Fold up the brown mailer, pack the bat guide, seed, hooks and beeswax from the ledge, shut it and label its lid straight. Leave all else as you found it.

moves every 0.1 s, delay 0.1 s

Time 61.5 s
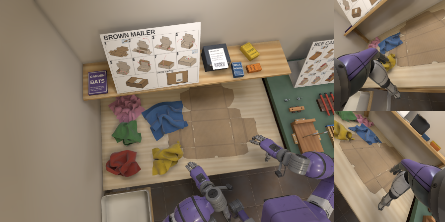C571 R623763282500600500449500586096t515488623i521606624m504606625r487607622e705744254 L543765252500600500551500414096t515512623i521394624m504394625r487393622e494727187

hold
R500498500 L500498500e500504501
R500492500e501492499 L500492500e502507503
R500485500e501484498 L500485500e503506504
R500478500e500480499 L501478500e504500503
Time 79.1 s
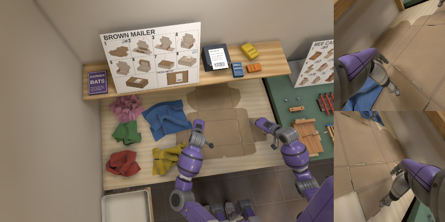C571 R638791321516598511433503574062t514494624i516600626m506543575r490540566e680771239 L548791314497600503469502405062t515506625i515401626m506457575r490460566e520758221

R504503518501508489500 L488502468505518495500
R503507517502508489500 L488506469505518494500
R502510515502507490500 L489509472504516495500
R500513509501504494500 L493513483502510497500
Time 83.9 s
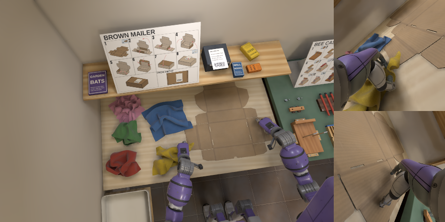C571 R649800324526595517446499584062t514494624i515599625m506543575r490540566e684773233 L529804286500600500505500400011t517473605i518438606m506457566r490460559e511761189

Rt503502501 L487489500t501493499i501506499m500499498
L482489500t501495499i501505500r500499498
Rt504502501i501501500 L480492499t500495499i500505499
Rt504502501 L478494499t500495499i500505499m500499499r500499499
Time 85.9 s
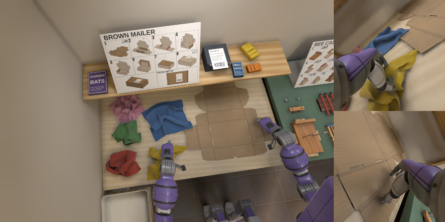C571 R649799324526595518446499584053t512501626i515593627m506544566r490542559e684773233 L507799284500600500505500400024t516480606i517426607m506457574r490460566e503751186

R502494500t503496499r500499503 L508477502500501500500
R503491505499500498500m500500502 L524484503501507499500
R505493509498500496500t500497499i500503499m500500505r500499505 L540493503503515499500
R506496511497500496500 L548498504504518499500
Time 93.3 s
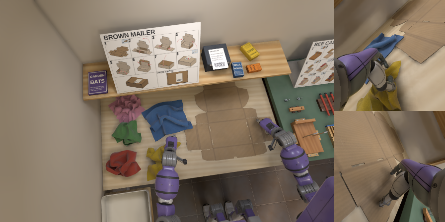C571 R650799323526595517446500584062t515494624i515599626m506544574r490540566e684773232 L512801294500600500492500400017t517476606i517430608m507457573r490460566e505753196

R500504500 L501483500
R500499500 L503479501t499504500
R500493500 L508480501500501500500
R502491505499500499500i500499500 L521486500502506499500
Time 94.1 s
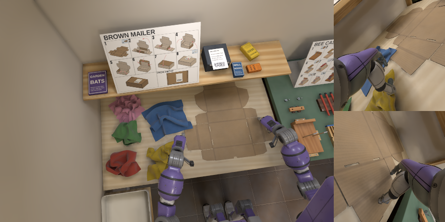C571 R652796326530594514446504584058t518498625i515598626m506544574r490540566e683771237 L525791293501600504478504403027t516482606i516423608m507457574r490460566e504752196

R506496511497500496500 L542500496504516498500
R506496511497499496500 L539504496504515498500
R505496511498499496500 L537510496503515498500
R503498506499500497500 L533518496503515498500
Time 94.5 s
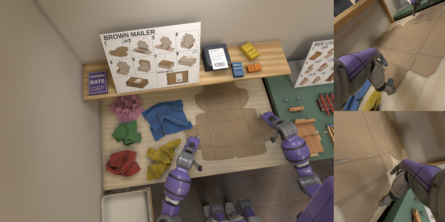C571 R654794330536593510446512584061t515495624i515599626m506544574r490540566e682767243 L543791292505599509456511411027t516482606i516423608m507457574r490460566e507755197

R501499502 L529521496504514498500
L518514497503509498500
L507505499
hold
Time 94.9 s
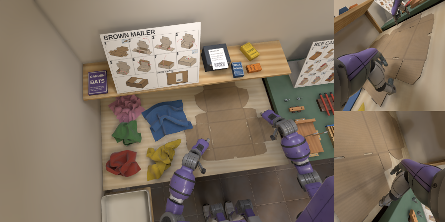C571 R655794332539592509447514583061t515495624i515599626m506544574r490540566e682766245 L555798291509599513440516421027t516482606i516423608m507457574r490460566e510758198

hold
hold
hold
L500494510498495502500t499506505i499495505
L501489520496489503500t499510512i499489513
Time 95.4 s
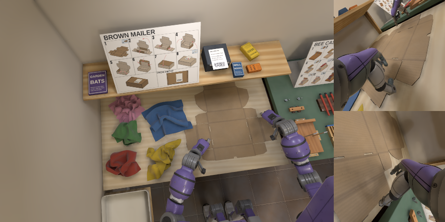C571 R655794332539592509447514583061t515495624i515599626m506544574r490540566e682766245 L555798291509599512441516421028t516482607i516423608m507457574r490460566e510759198

L503487525496487504500t500513516i500488516
L503488526496487504500t498516512i500486511
L503489526496487504500t501513506i500489504
L503492526496487504500t502507502i500493501
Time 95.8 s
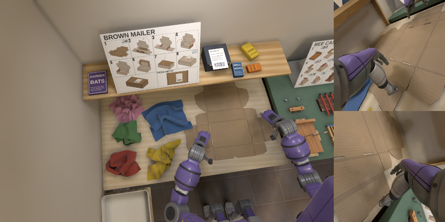C571 R655794332539592509447514583061t515495624i515599626m506544574r490540566e682766245 L556793302502600507456508410054t514500624i515406625m507457574r490460566e515760208

L503495528497487504500t501504500
L503497529497486504500
L503498529496486504500
L503498529496487504500
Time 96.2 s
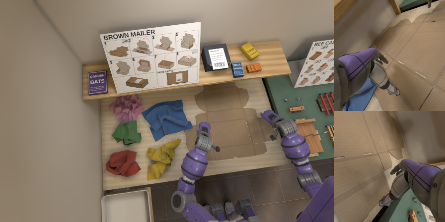C571 R655794332539592509447514583061t515495624i515599626m506544574r490540566e682766245 L557791313496600501475500403062t515505624i515401625m507457574r490460566e523761221

L504498529497487504500
L504499529497487504500
L504499530497487504500
L503500529496487504500
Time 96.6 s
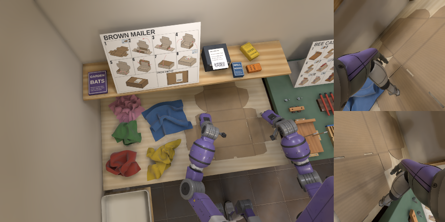C571 R655794332539592509447514583061t515495624i515599626m506544574r490540566e682766245 L558791324492600495492494401062t515506624i515401625m507457574r490460566e534757235

L503507527496487504500
R500501500 L504513522497488504500
R499506498 L504516512499493503500
R498511496 L503516504
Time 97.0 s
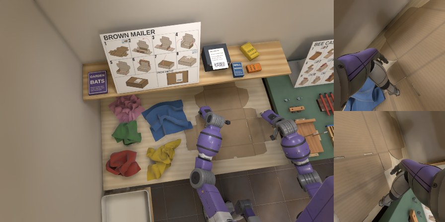C571 R655794332539592509447514583061t515495624i515599626m506544574r490540566e682766245 L559793335489598486511488401062t515506624i515401625m507457574r490460566e546751246

R498513496 L502515499
R498510497 L503511499
R497506496 L507507498
R497503494 L511503496
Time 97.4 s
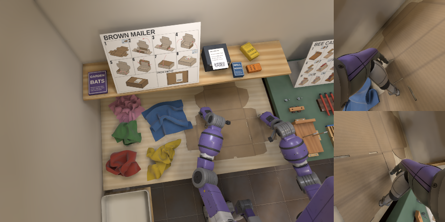C571 R655798331539592510447514583061t515495624i515599626m506544574r490540566e681768243 L560799336488598486513488402062t515506624i515401625m507457574r490460566e548751247

R498502491 L509503492
R500502487 L504503488
R501502483 L501502483
R502501480i502497501 L501502479i502504501
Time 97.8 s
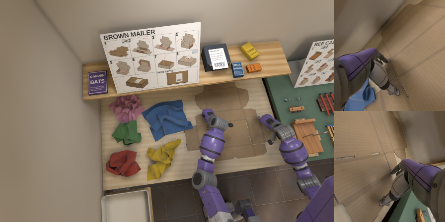C571 R654799326538592510447513584063t515495624i514601625m506544574r490540566e682769240 L564799332487598487513489401064t515506624i514398624m507457574r490460566e548754244

R502501478 L502502476
R502502477i503497501 L502502475i501505501
R503502476 L502502474
R503502475i503496501 L502502474i501505502
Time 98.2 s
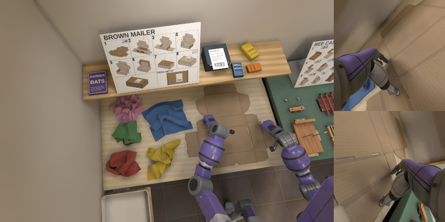C571 R655799318538592510447513584062t515495624i514601625m506544574r490540566e686772233 L565799324487598488513489401063t515506624i515399625m507457574r490460566e544760238

R502502476 L502503476i501505502
R502502478 L502503478
R502502482i502496501 L501502480i500506501
R502502486 L500502484i500506501
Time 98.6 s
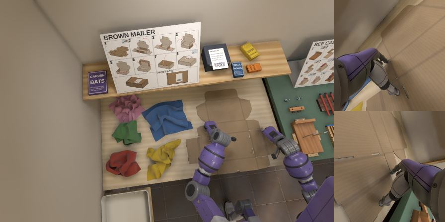C571 R655798309538592511447512584062t515495624i515600625m506544574r490540566e689774226 L566799315487598488513490401063t515506624i515399625m507457574r490460566e541764231

R503500493 L496501491
R504498500 L492498497
R504490503i501496501 L492491500
R502484503499499500500t500504500i499495500 L494484501499501499500t500496500i500501500
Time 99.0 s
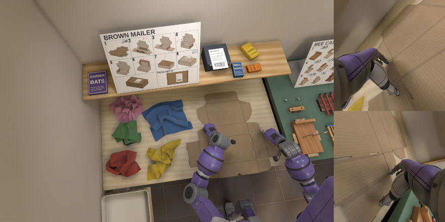C571 R657798306538592510447513583061t515495624i517597626m506544574r490540566e691774224 L564798311487598487513489402061t515506624i515404626m507457574r490460566e538765228

R497488506499496503500t500509500i498492499 L496488502501507498500t500491500i500498499
R494497510499492507500t500511496i499489491 L495497503503514497500t500489496i499497499e483496494
R493501512499490509500t499512489i499489486 L494502503504517496500t500488489
R493502512498490509500t501512483i501490484 L494502503504518495500t501487483
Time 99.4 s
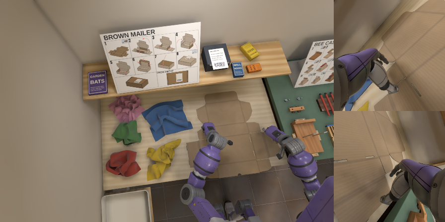C571 R655794309531594511439511579044t515505623i515585621m506544574r490540566e691773227 L562795312489599491499491400051t515495622i515403625m507457574r490460566e534763228

R493502512498490508500t501510486i500497492 L494503502504518495500t501490486i500499500
R493503512499490509500t500505492i500497495 L494503502504517495500t500494500i501512501m500500499
R493503512499490509500t499502500i500498500r500500499 L494502502504517495500t499501501i500503500m499500500
R493502512499490509500t500508498i502490496m500500497r500500497 L493502502504518495500t500499497i500506499
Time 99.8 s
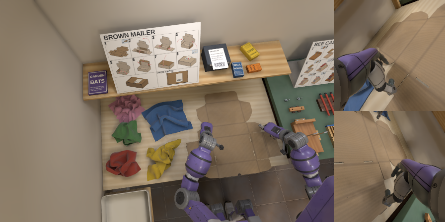C571 R652795314520597512429506570029t516517607i516579609m506544574r490540566e692771231 L560795313494600498477497403038t516483609i515404626m507457574r490460566e528762224

R493502512499490509500t500502500i500499500m500499500r500500499 L493503501504517495500t500500495i500506490
R493502511499490509500t500499499i500501500m500500501r500500501 L494502501504517495500t500498497i500511486
R494503511499490508500t500496500i499504501 L494502501504517496500i501511484
R494502512499490508500 L493502501504517496500t501494499i501507500m501500499
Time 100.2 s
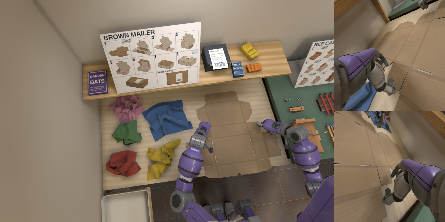C571 R648796319503599512418496557025t516519607i516575608m506543574r490540566e692769235 L557796314502600506449506414031t516483607i515418614m506457574r490460566e522760221

R494502511499490509500 L492502500504517495500t501486497i501513502m501500497r500500497
R494502511499490509500 L493502500504517495500t500501500i500501497m501500500r500500501
R494502512498490509500 L493502500504518496500t500498499i501504494m500500499r500500499
R495502511498490508500 L493502500504517496500t501493498i502508494m500500498r500499498
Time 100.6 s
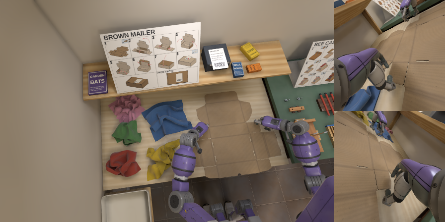C571 R645797324489599509411486544027t516517607i516576608m506544575r490540566e689766241 L555797314511599511430515430020t516476606i516427611m507457573r490460565e520758221

R497501507 L496501500502510497500t500503500i500499498m499500501r500500501
R499500502500498502500 Lt499508501i499494498
Li499491500
hold
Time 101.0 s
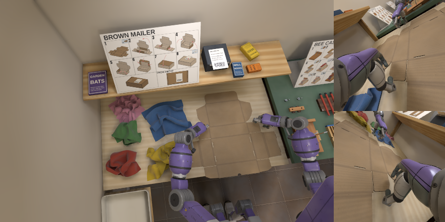C571 R643797326482598507409481537027t516517607i516576608m506544575r490540566e687764246 L553797314515598512423519440024t516480606i516426607m506457574r490460566e521757223

Li500499500
R500500502 L499501502 B498500500
R499500504 L499500504 B496500500
R498500506 L499499506 B493499500
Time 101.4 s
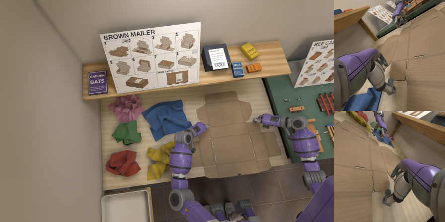C571 R643798326482598507409481537027t516517607i516576608m506544575r490540566e687764245 L553798314515598511423519439028t516483606i516424607m506457574r490460566e521756224

R498500509 L498500509 B491499500
R498500511 L498500511 B489499500
R497499513 L498500513 B487499500
R497500514 L497500514 B486499500
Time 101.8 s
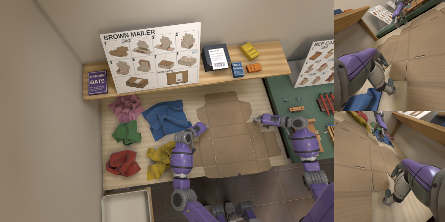C571 R643798327482598507409481537027t516517607i516576608m506544575r490540566e686762245 L554798314515598511423519440028t516483606i516424607m506457574r490460566e523755224

R498500514 L497499514 B485499500
R497500514 L497499515 B485499500
R497500514 L497500514 B485499500
R497500513 L497500513 B486499500
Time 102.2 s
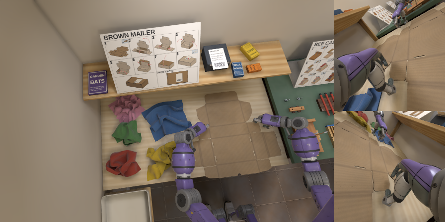C571 R643798326482598507409481537027t516517607i516576608m506544575r490540566e683758245 L553797314515598511423519440028t516483606i516424607m506457574r490460566e528752224

R498499512 L497500511 B488500500
R498500510 L498500510 B490500500
R498500508 L498500508 B493499501
R499500505 L499500505 B495499501
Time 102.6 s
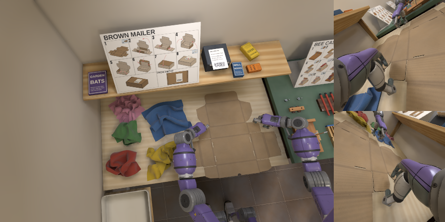C571 R643798326482598507409481537027t516517607i516576608m506544575r490540566e681753244 L553797314515598511423519440028t516483606i516424607m506457574r490460566e532749224

L500500503
hold
hold
R500501500
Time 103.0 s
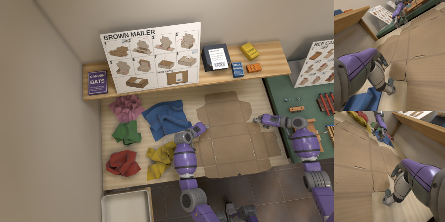C571 R643797326482598507409481537027t516517607i516576608m506544575r490540566e680752244 L553797314515598512423519439028t516483606i516424607m506457574r490460566e534748224

hold
hold
hold
R500508501 L500509501
R499516502 L500517502
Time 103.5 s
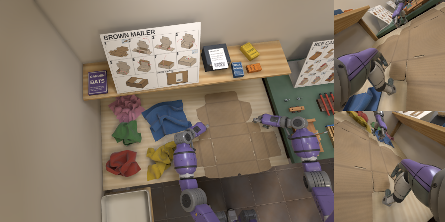C571 R643797326482598507409481537027t516517607i516576608m506544575r490540566e680752244 L553797314515598512423519439028t516483606i516424607m506457574r490460566e534748224

R499518501 L501518502
R499514500 L500513501
R500508500 L500507499
L500507499
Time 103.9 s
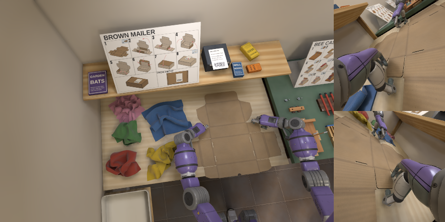C571 R643803327482598507409480537027t516518606i516576608m506544575r490540566e678751245 L553803315515598512423519439027t515482606i516424607m506457574r490460566e537748226

hold
Lt501502501
L501506500t501502501
R497506499 L503505500
R495505499 L505505501t501502501
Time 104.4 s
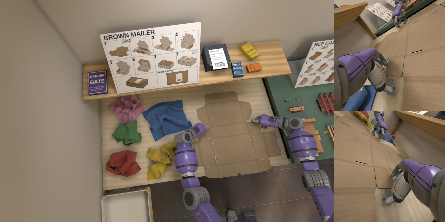C571 R643803327483598507409481537027t516518606i516576608m506544575r490540566e678751246 L553803315514598512423519439027t516482606i516424607m506457574r490460566e537748226

R493504499 L507504501
R493504499 L508504500500501499500t502501500
R495502499 L506502500
R495500499t501499500 L504500500t503500500
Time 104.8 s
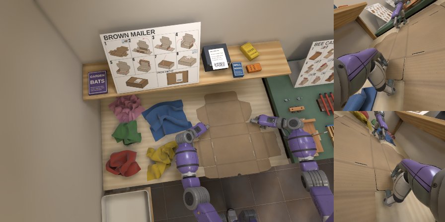C571 R641803327483598507409481537028t515517607i516576608m506544575r490540566e678752245 L555803315514598512422518440029t514484607i516424607m506457574r490460566e537748226

R496499499t502500500 L504499500
R497497499 L503497500t504498499
R497495499t503502500 L504495500
R497494499500500500500t503502499 L504494500t503497498
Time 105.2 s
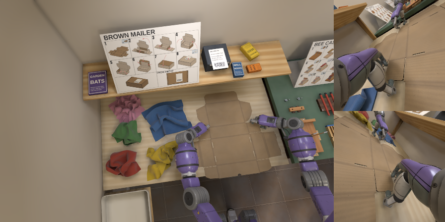C571 R641802326483598507409481537030t514515607i516576608m506544575r490540566e678752245 L555802315515598511422519440030t515485608i516424607m506457574r490460566e537748226

R496495499t504503499 L505495500t503497498
R495494500t504504498 L506494500t503497498
R494493499 L507493501t503497498
R492491499 L508492501
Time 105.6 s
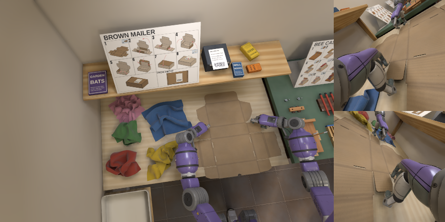C571 R641800326483598507409482537030t515515608i516576608m506544575r490540566e678752245 L555800315515598512422519440029t516484607i516424607m506457574r490460566e536748225

R490490499499501501500t504505497 L510490502500498499500t503496498
R488489499499503501500t505505497 L512488502499497499500
R485488499498506502500 L515488503498495498500
R482488500497508502500 L518488504497493497500
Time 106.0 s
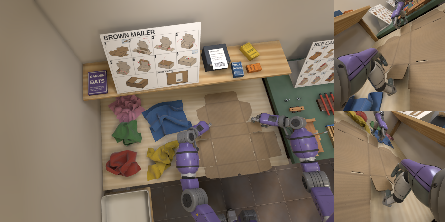C571 R639794326483598507410482539028t515517606i516576608m506544575r490540566e679752244 L557794315514598511424518438028t516483607i516424607m506457574r490460566e535748225

R477490500496509502500t505503498 L522489506497490497500
R474493500495510502500 L525492507497489497500
R471498499495512502500 L528497507496488497500t501499499
R470503500495513502500t501498501 L529502507495488497500
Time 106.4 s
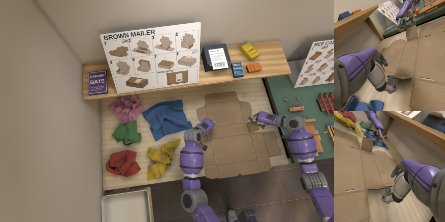C571 R633787326482598504415482550023t519521605i516576608m506544575r490540566e677753244 L563787317516598509432518429025t518480605i516424607m506457574r490460566e535748224

R469508500494514501500t499497501 L530508507495487497500t499502501
R471512500494514501500t498495502e489507496 L529513507495486497500t498503501
R471512500495514502500t497496501e494504497 L528515507495485497500t498504501
R474512498495515502500t498497501e496502498 L526512505496485497500t498503501
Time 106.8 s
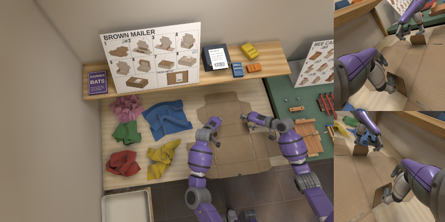C571 R620789326481598499427487567025t519520606i516576608m506544575r490540566e672756243 L575789319519598504448514416025t518480606i516424607m506457574r490460566e540751226

R478518498495515502500t498498500e491504497 L523518504496485497500
R481524500495514501500e486506495 L519523504496486497500
R485524500497509501500t499499500e486505496 L514524503497491499500
R490519499t499499500 L509520502
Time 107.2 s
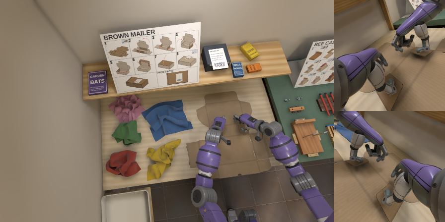C571 R610798325478598496445492583028t516517607i516576608m506544575r490540566e668758242 L585797322523597502469509405028t516483607i516424607m506457574r490460566e547754226

R495512499 L505512501
R500503499 L501502500
R506491500 L495490499
R512477502 L488476499
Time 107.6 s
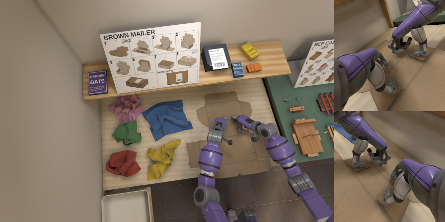C571 R608800324478597496446491584028t515517607i516576608m506544575r490540566e666758241 L587800322522597502470508405028t516483607i516424607m506457574r490460566e550755227

R519467503 L481467498
R526466503t501500500 L474466496e476490498
R533468501502497499500t501501500 L467468492502503501500e471490494
R538473497504494499500 L463473488503506502500e469493488
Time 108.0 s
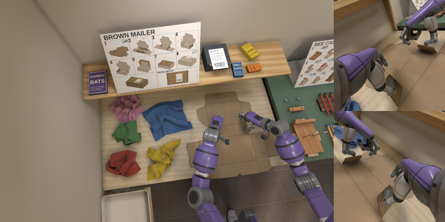C571 R617787326478598497445491583028t516516607i516576608m506544575r490540566e672757242 L578787320522598503470509405028t516483607i516424607m506457574r490460566e542752226

R543485489505493499500 L461486479504508502500t500499500e468499480
R546499482505492498500 L461499471504508502500
R545507478504492498500 L462507467504507503500
R545511476504492499500 L463512465504507503500
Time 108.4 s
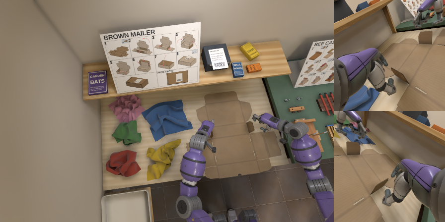C571 R636782321481598502437486576027t516517607i516576608m506544575r490540566e686758238 L561782311519598507459514410027t516482607i516424607m506457574r490460566e529752217

R544514474504492499500 L465514464504508502500
R542516473505493498500 L467515464504508502500
R541517472505493498500 L467517463504507503500
R540519472504493499500 L467519463504507503500
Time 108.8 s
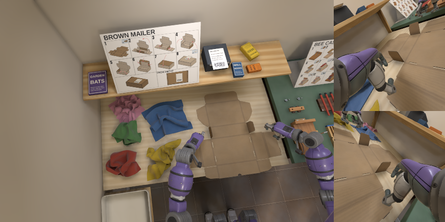C571 R655788310483598508428482567027t516517607i516576608m506544575r490540566e701761225 L546788295515598512449518416027t516482607i516424607m506457574r490460566e517754200

R532525477504492499500 L474525469504508502500
R524530483504493498500 L482530477504508502500
R513522491502495499500 L490522488
R505509497501498500500 L496509496
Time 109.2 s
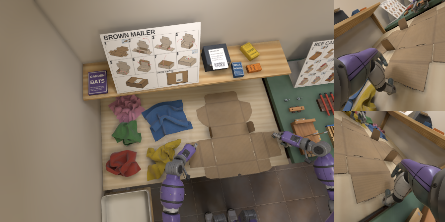C571 R667799301483598512422479558027t517518607i516576608m506544575r490540566e710763213 L537799283513598517440521423027t516482607i516424607m506457574r490460566e511755186

Rt499499500
R501501500
Rt498498500 L500500500
hold
R501503500 L500502500
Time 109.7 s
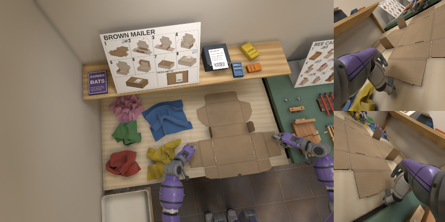C571 R667799301483598512421479558026t517519607i516576608m506544575r490540566e711763212 L536799283513598516440521423027t516482607i516424607m506457574r490460566e512755185

R501507501t497498500 L501507499
R502511501 L502511499
R502513502t497497499 L502511499
R503511501 L502509499
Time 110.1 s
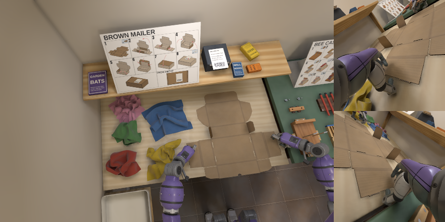C571 R667801301483598512421479558026t517518607i516576608m506544575r490540566e710763212 L536802283513598516440521423027t516482607i516424607m506457574r490460566e512756185

hold
R502508501 L503505500t501501500
R500507501 L505505501t501502500
R498506500 L508504501
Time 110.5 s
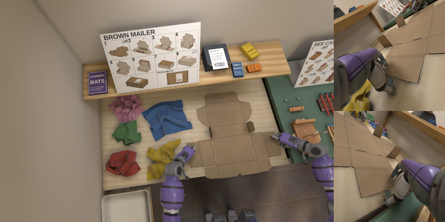C571 R667802301485598513421481558028t515517607i516576608m506544575r490540566e710764212 L536803282513598516440521423026t515481606i516424607m506457574r490460566e513756185

R496505500t500499499 L510504501500500500500t502502501
R495503500 L508503501
R496501500t501499499 L504501501
R496499500500499502500t502500499 L503499500t504501500
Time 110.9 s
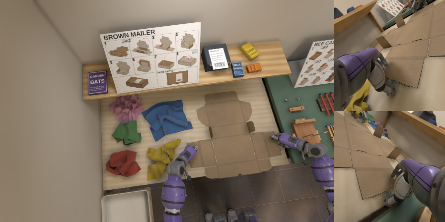C571 R666803301485598513421480558028t514516607i516576608m506544575r490540566e709764212 L539803283512598516440520423028t514483607i516424607m506457574r490460566e513757185

R496498500t503500499 L503498500
R496496500 L503496500
R496495500t504501499 L504495500t504499499
R496494500 L504495500t504498499
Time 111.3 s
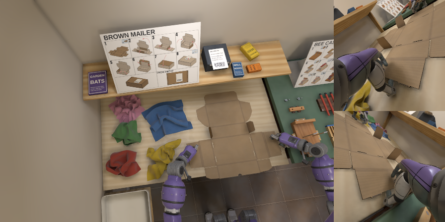C571 R666802301484598513421479557029t513516607i516576608m506544575r490540566e710764212 L539802283512598516440520423030t515485607i516424607m506457574r490460566e513756185

R495494499t505501499 L505494500
R494493499t505501498 L506493501t505497498
R493492499t506502498 L507492501
R491491499499500501500 L509491501500500499500t505496498
